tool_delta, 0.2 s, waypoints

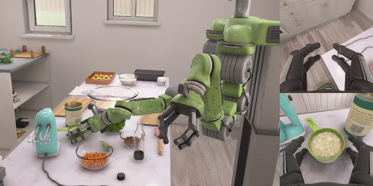R -262 579 1213, -82 53 22, 26 0 96, 112, tips 19 -64 147, 18 64 146, -18 64 147, -18 -64 146. L 101 365 732, -42 71 -57, -81 0 59, 31, tips 18 24 147, 18 -23 147, -18 -24 147, -18 23 147. Base. Camera 1519, 1 30 95, 100 -3 0

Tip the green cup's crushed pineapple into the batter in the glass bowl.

R500499500500500500499t500500500i500500501m500500500r500500501 L500500500500500500499t500500500i500500500m500499500r500500500 B500500500
